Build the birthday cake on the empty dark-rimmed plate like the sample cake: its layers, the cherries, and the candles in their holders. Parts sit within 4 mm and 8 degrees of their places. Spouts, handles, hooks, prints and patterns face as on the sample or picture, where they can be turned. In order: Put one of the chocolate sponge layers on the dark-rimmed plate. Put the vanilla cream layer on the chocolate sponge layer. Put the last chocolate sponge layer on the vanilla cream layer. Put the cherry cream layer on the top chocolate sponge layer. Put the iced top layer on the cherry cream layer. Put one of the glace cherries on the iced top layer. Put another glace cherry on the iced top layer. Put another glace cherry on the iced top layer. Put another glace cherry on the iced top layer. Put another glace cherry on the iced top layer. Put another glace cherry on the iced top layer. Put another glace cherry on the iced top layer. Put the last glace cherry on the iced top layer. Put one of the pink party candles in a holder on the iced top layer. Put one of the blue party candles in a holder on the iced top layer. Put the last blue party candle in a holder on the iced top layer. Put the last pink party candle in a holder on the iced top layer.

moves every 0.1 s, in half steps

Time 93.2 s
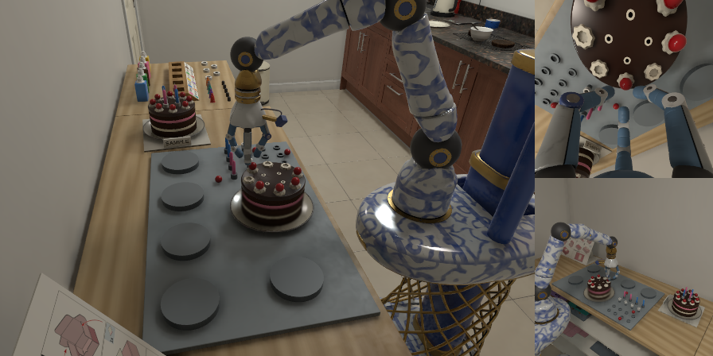C533 R491620469500600500415500447031t500476647i520512646m480511646e569529461

R442514553500472500500
R435534557501468501500
R435546557500468503500
R445556550500468503500
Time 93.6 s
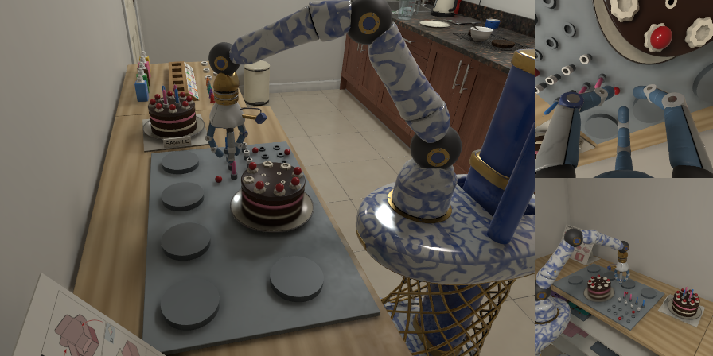C533 R478628482500600500430500429031t500476647i520512646m480512646e556538467

R455562542501470501500
R468558531501474501500
R481552518500480503500
R490538507500486503500
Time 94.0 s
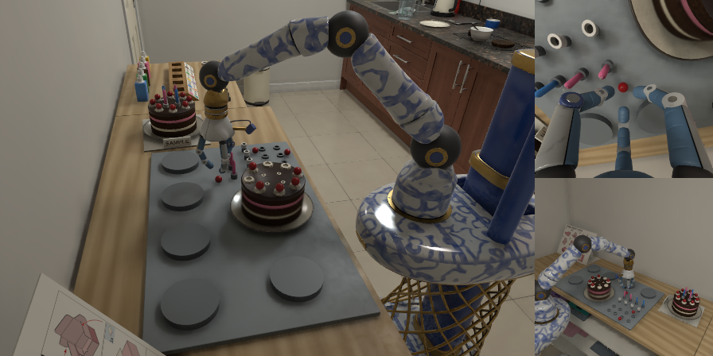C533 R472641488500600500444500417031t500476647i520512646m480512646e547547473

R496522502501492501500
hold
R501502499
hold
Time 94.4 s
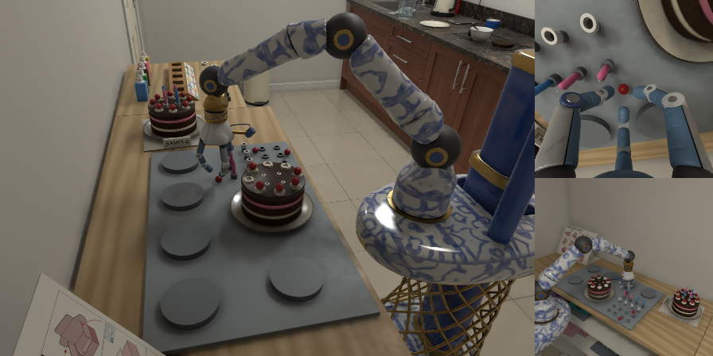C533 R472643488500600500446500416031t500476647i520512646m480512646e546548473

hold
hold
R500508503
R500516503
R499526501499500499500
